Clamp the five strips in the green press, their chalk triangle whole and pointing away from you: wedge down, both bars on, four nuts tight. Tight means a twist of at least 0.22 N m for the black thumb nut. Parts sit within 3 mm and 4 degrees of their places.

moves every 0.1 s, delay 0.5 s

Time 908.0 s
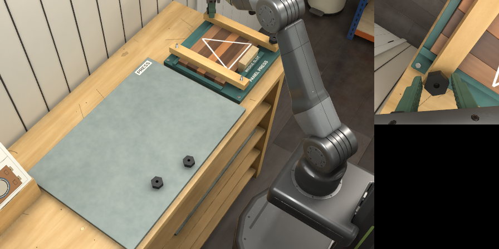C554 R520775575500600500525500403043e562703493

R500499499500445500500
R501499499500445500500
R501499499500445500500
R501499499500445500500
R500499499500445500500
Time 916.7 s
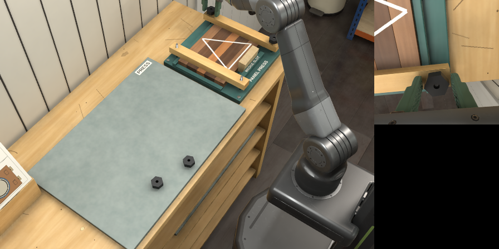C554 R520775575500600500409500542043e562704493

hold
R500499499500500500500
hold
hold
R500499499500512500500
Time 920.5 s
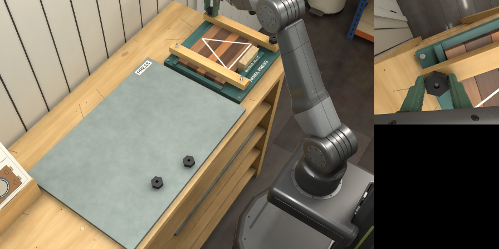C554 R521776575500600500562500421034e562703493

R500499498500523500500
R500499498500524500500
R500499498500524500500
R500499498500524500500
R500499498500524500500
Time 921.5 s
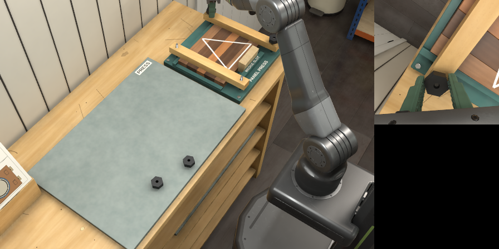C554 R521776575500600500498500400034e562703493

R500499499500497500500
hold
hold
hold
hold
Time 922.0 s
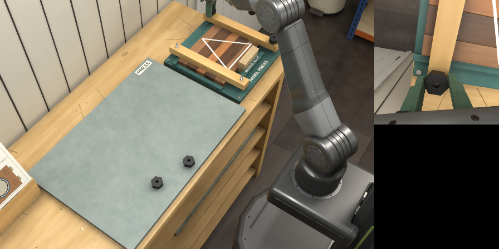C554 R520776575500600500463500407034e562703493

R501499498500497500514
hold
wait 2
R500499499
hold
hold
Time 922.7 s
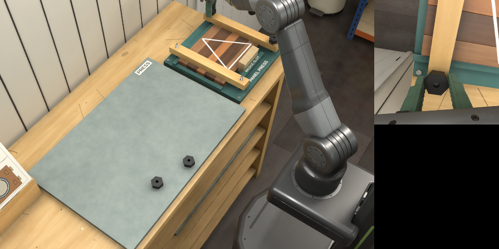C554 R520776575500600500465500406034e562703493

hold
hold
hold
R501498498
R501498497
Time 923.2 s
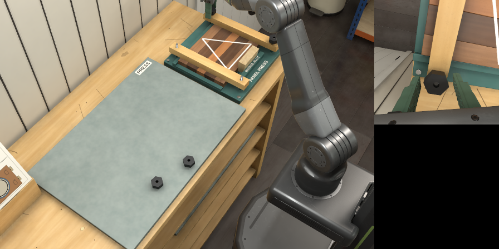C554 R520776575500600500467500406048e562704493

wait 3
R500487499
R502475498500496500500
R508473493501480500500
R515481489500462500500
R519489486500452500500
R520496486500448500500
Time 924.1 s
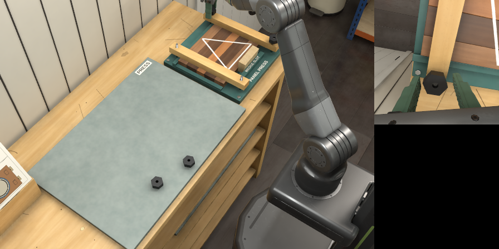C554 R520775574500600500467500406048e562703492

R520498485500446500500
R520499485500446500500
R520499485500446500500
R521499485500446499500
R520499485500446499500
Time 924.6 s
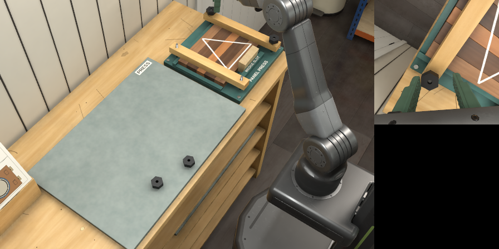C554 R527765570500600500523500403048e568696486

R520498485500446500500
R520498485500446500500
R521499485500447500500
R520499485500447499500
R520499486500447499500
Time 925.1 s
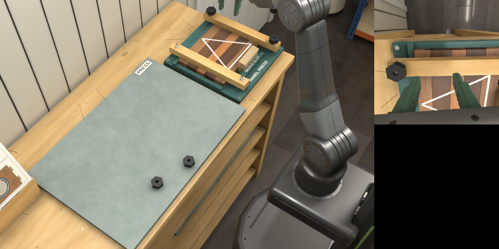C554 R537765562500600500594500466048e576690478

R520499485500446500500
R520499485500446500500
R520498485501447500500
R520499486500447500500
R520499486500447499500
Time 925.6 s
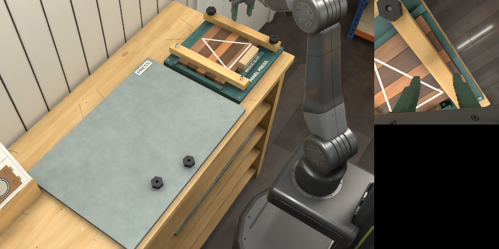C554 R548765555500600500580500560048e583684471

R520499486500447499500
R520499485500447500500
R520499485500447500500
R520499485500447500500
R519500486500449499500
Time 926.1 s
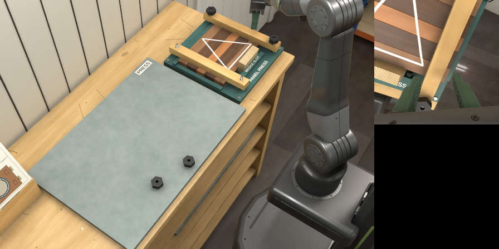C554 R558765548499600500495500600048e589681463

R516509488501457499500
R512518491501468500500
R506522495500482500500
R502521498
R500513500
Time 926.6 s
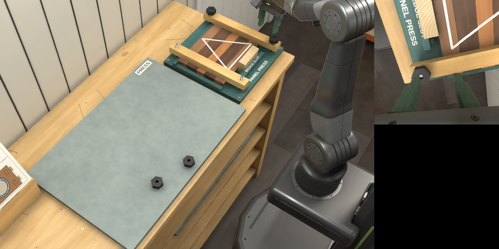C554 R569765540499600500415500552048e595678455

hold
R500500499
hold
R500500499500500500476
R499500500
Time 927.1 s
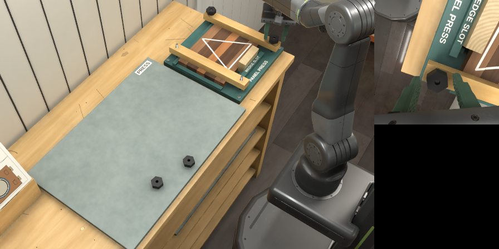C554 R573774537500600500401500515048e595678455

R499500501
hold
hold
hold
R500500501500514500500
R500500500500530500500
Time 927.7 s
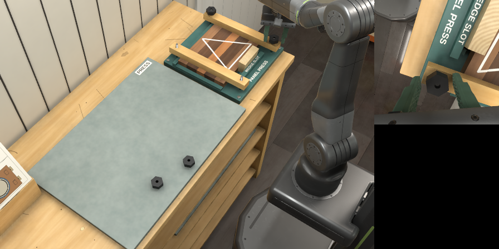C554 R573775538500600500401500515035e595678456

R500500500500544500500
R500500500500553500500
R500500500500556500500
R501500500500557501500
R501500500500557501500
R501500500500557501500
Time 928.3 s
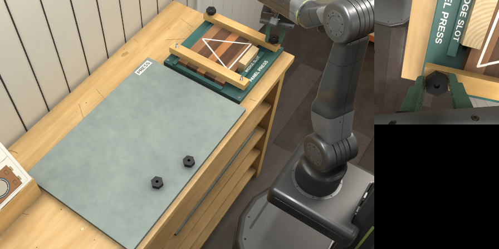C554 R573775538500600500409500542035e595678456

R501500499500557500500
R501500499500557500500
R501500499500557501500
R501500498500557501500
R501500498500558501500
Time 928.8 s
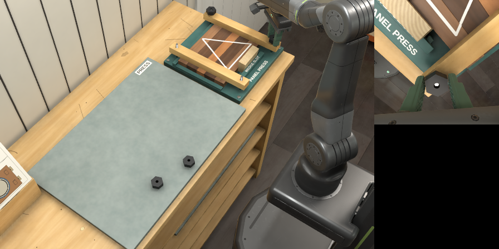C554 R573775538500600500489500599035e595679456

R501500498499557501500
R500500497499550501500
R500500497499541501500
R500500497500525501500
hold
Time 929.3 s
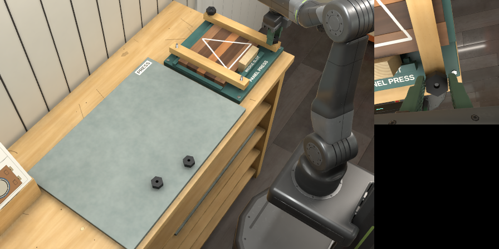C554 R573775538500600500580500560035e595679456

hold
hold
R500500497499510501500
R499500497499520501500
R499500497499524501500
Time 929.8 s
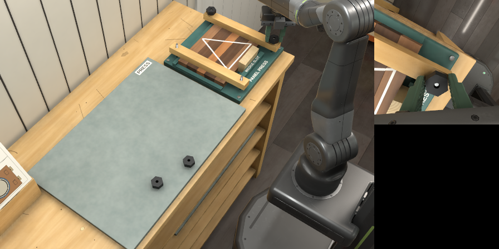C554 R573775538500600501600500494035e595679456

R499500497500524501500
R499500497500524501500
R499500497500524501500
R499500497499525501500
R499500497499525501500
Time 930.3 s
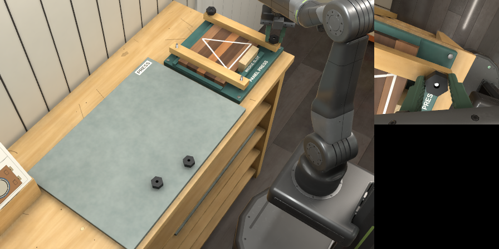C554 R573775538500600500597500476035e595679456

R499500497500525501500
R498500498500525501500
R498500498500525501500
R498500498500525500500
R499500499500525500500
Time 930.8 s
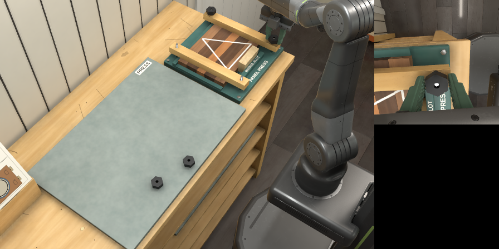C554 R573775538500600500578500438035e595679456

R500500499500523500500
R501500500500516500500
R500500499500498500500
hold
hold
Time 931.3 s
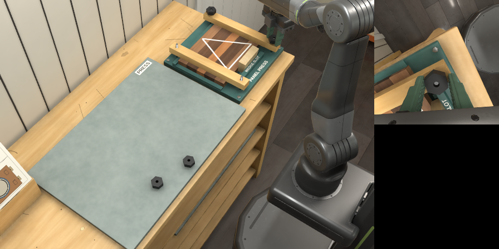C554 R573775538500600500545500411034e595679456

hold
hold
R500500499500498500514
hold
hold
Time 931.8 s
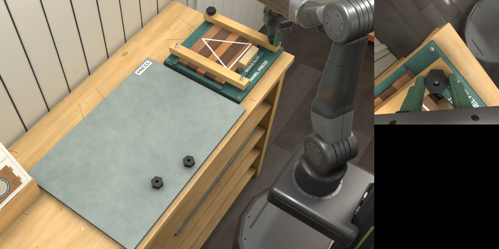C554 R572775538500600500536500407034e595679456

hold
hold
hold
hold
hold
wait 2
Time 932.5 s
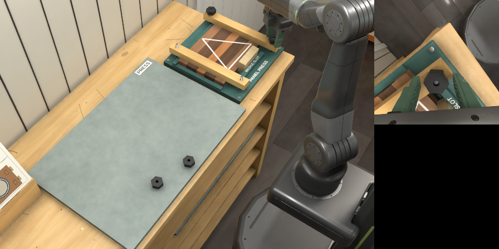C554 R572775538500600500537500407048e595679456

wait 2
R499486499
R497474495500496500504
R486478477500480500500
R474490457500463500500
R466499445500452500500
R464502442500449500500
R464504442500448500500
R464504442500448501500
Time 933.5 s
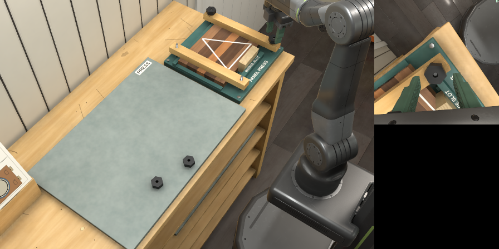C554 R570768534500600500548500412048e597677451

R464504442499448501500
R464503441499448500500
R463504441499448500500
R463504442499448500500
R464504442499448500500
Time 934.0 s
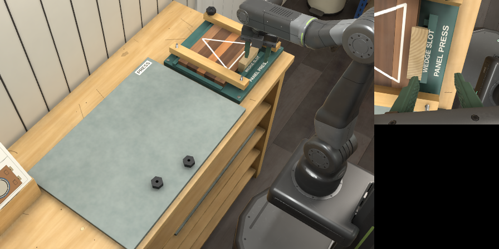C554 R551769504500600501599500485052e604676436

R464503442499448501500
R463503442499448501500
R463504442499448500500
R463505442499448500500
R463504442499449500500
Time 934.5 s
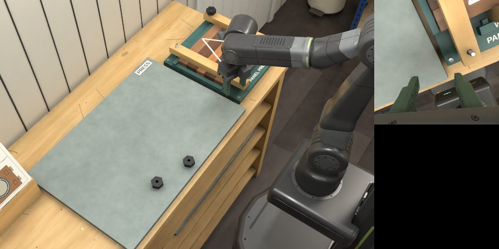C554 R532771474501600501569499572052e608676435

R464503443499450501500
R466504446499452501500
R473503457499461500500
R480502470500473500500
R489501485499486501500
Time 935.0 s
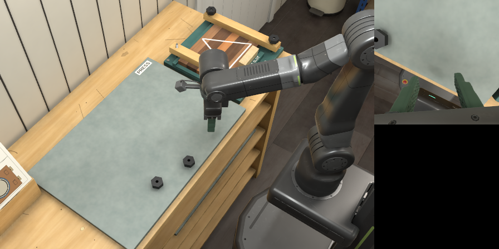C554 R513772443501600501481499598052e597676434

R497500495499495501500
hold
hold
hold
hold
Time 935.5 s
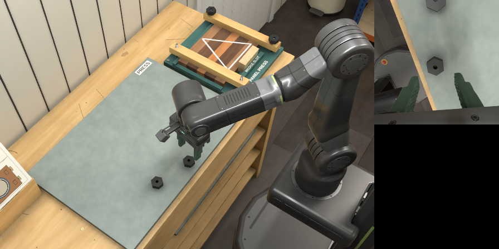C554 R500774423500600501428500570052e585678430

R501500501
R501500502
hold
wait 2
R501509500
R502519500
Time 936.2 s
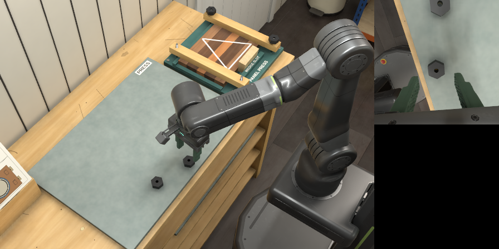C554 R500774423500600500428500569052e585678430

R502524500
R501523500
R501521501
R501517501
R501510501
R500503500
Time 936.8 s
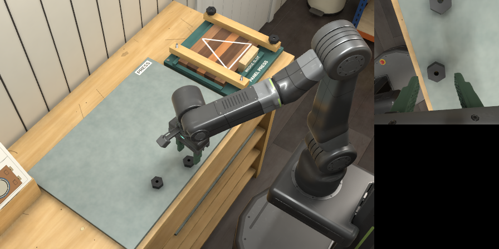C554 R501780424500600500428500569052e583679429

hold
R501499500500500500472
hold
hold
hold
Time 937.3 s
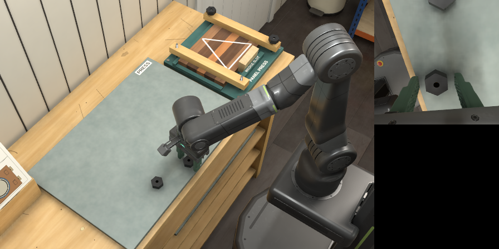C554 R501788424500600500428500569052e579679428

hold
hold
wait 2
R500486501
R501472501
R502461502
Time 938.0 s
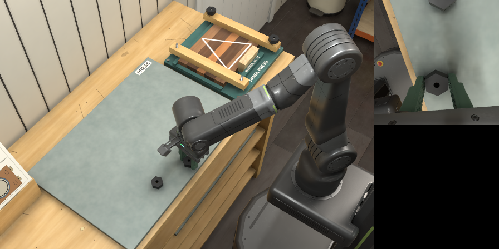C554 R501788423500600500428500569035e579679428

R504457505500497500500
R510459517500490499500
R519466531500481499500
R526480545500474500500
R532492554501469500500
R534499558501466500500
R534500558501465500500
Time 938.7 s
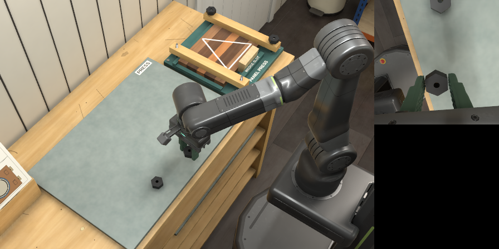C554 R502771425500600500426500567035e589677431

R534500557501465500500
R534500557501465500500
R534501558501466499500
R533501557501466499500
R532502555501467499500
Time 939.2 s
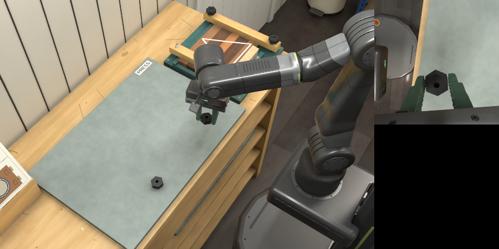C554 R517764451500600500402500520035e605676435

R530505551501469500500
R522511538501477500500
R514515524501486499500
R506511511501493499500
hold
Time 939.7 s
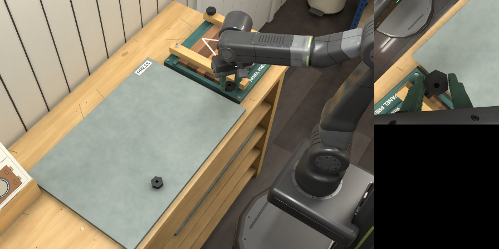C554 R535764481500600500409500458035e609676434

hold
R500500500
hold
hold
hold
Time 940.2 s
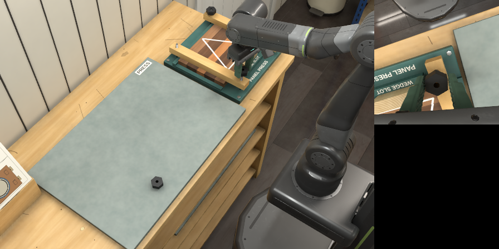C554 R543769495500600500426500433035e605676435

R500500499
hold
R500500500
hold
R500500500
R500501500
R500503500
R500505500
R500506499
R500506499
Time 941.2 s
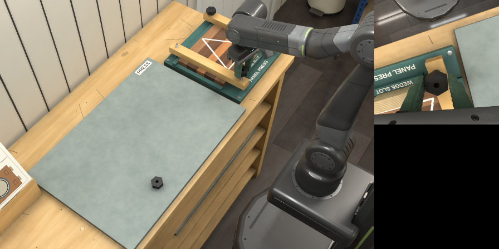C554 R543769495500600500426501433035e605676436

R500506500
R500505500
R500505500
R500506500
hold
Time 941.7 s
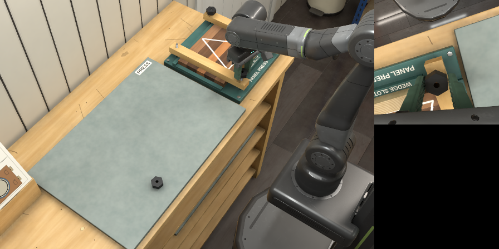C554 R543771495500600500426501433035e604676436

R500500500
hold
hold
hold
hold
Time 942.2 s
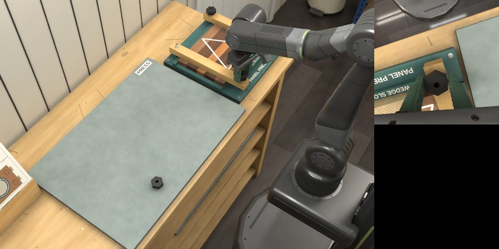C554 R543774495500600500426500433035e603676437

hold
R500500500500517501500
R500500500500534501500
R500500500500546500500
R500500500500553500500
R500500500500556501500
R500500500500557501500
R500500500500557501500
R500500500500557501500
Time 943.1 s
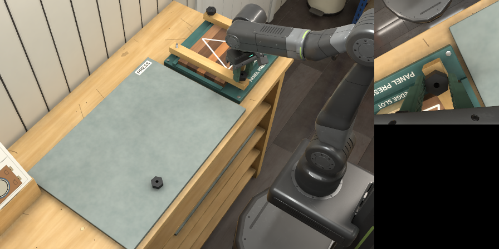C554 R543774495500600500408500460035e603676437

R500500500500557500500
R500500499500557500500
R500500499500556501500
R500500499500556501500
R500500499500557500500
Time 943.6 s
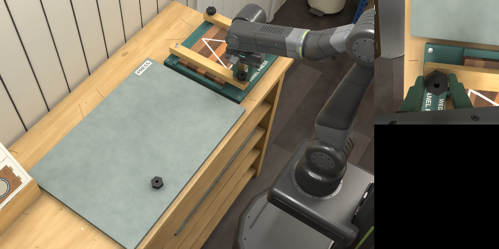C554 R543774495500600500419500558035e603676437

R500500499500557500500
R500500499500557500500
R500500499500557500500
R500500499500557500500
R500500499500556500500
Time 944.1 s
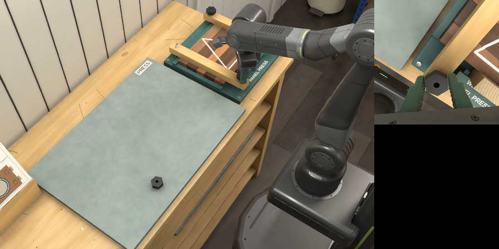C554 R543774495500600500509500600035e603676437

R500500499500556500500
R500500499500557500500
R500500499500557500500
R500500499500557500500
R499500499500557500500
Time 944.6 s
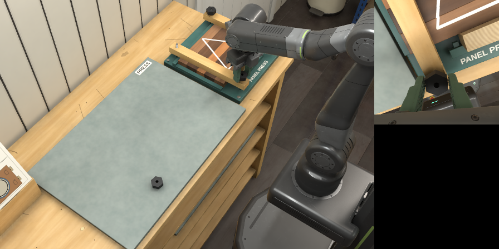C554 R543774495500600500591500542035e603676437

R499500499500557500500
R499500499500557500500
R499500499500556500500
R499500499500552500500
R499500500500547500510
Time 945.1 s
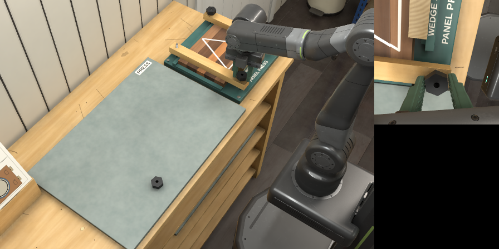C554 R543774495500600500582500443035e603676437

R499500500500535500508
R499500500500522500500
R500500499500504500500
R500500499500489500500
R500499500500473500500
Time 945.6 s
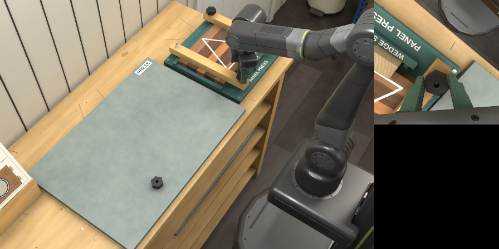C554 R543774495500600500497500400035e603676437

R500499500500461500500
R501500500500452500500
R501500500500446500500
R500500500500444500500
R500500500500443500500
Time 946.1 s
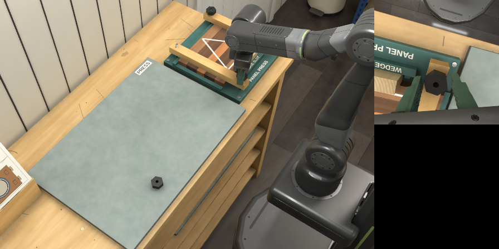C554 R543774495500600500482500402043e603676437

R500500499500443500500
R500500500500443500500
R500499500500444500500
R501500500500444500500
R501500499500443500500
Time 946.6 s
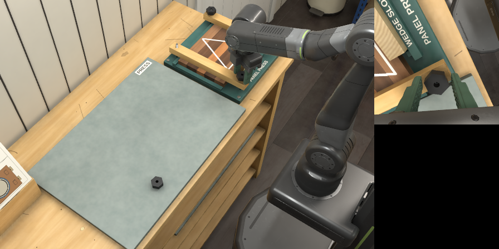C554 R543774495500600500569500427043e603676437

R500500500500443500500
R500499500500443500500
R500500500500443500500
R500500500501444500500
R500500500501444500500
